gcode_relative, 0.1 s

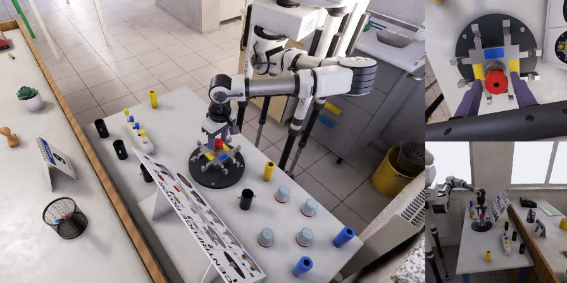R 581 61 132, 0 0 -100, 100 -7 0, 47. Base. Camera 1035 432 774, -51 -44 -74, -68 74 2

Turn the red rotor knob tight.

G91 G1 X0.0 Y0.0 Z0.0 A0.0 B0.0 C0.0 S27.7
